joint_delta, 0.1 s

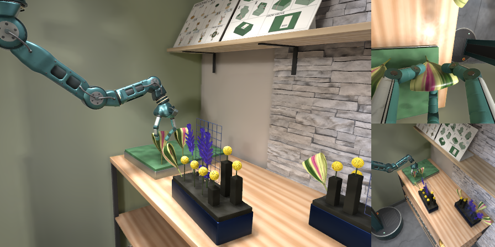R joints -1 43 64 -21 -83 -157, 614 -41 185, -21 -8 -98, -88 46 15, 39, tips 0 -26 153, 24 14 153, -25 15 154. Torso joints 826. Base. Camera 111 -1055 489, 52 83 -21, 85 -53 1

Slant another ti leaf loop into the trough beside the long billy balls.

R500500500500500500483t500504497i492496495m511494494 B500500500
